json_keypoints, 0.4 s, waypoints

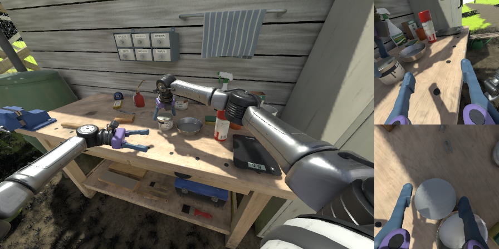R 721 -236 77, 38 0 -92, 0 -100 0, 100. L 574 -92 65, -30 -92 -25, -95 31 0, 100. Camera 118 -44 416, 73 -41 -54, -49 -87 0
{"right": {"points": [675.2, -235.9, 188.0, 720.9, -176.3, 77.0, 721.0, -295.9, 77.2]}, "left": {"points": [610.0, 18.3, 94.8, 517.0, -73.4, 64.5, 631.0, -110.8, 64.9]}}

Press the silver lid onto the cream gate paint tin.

{"right": {"points": [666.6, -236.2, 236.3, 712.2, -176.6, 125.1, 712.2, -296.2, 125.4]}, "left": {"points": [610.1, 18.4, 94.9, 517.0, -73.4, 64.6, 631.1, -110.7, 65.0]}}
